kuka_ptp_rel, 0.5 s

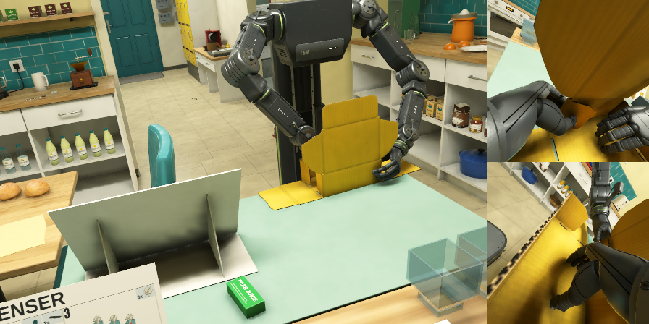R joints 75 34 -135 93 42 -1 15, 407 -103 14, 10 0 -99, 12 99 1, 67, tips 11 -1 104, 17 78 105, 3 79 105, -11 80 102, -23 79 90. L joints 27 31 -70 73 -11 14 127, 468 15 46, -11 -92 -38, -99 9 7, 8, tips 13 -30 102, 17 -51 105, 4 -52 104, -11 -51 102, -23 -50 92. Torso joints 802. Base. Camera 1531 -678 636, -90 21 -39, 28 95 -11

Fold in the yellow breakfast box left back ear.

R: PTP_REL {A1 0.03, A2 -0.06, A3 -0.09, A4 -0.09, A5 0.04, A6 0.11, A7 0.03}
R: GRIP(65.7)
L: PTP_REL {A1 0.62, A2 -0.82, A3 -0.33, A4 -1.16, A5 0.13, A6 0.20, A7 0.10}
L: GRIP(0.0)
L: SET_thumb({thumb_x 2.3, thumb_y -20.4, thumb_z -9.0})
L: SET_index({index_x 0.0, index_y 12.0, index_z -5.5})
L: SET_middle({middle_x -0.1, middle_y 8.2, middle_z -3.1})
L: SET_ring({ring_x 0.4, ring_y 1.0, ring_z -1.0})
L: SET_little({little_x 0.4, little_y 1.7, little_z -0.5})
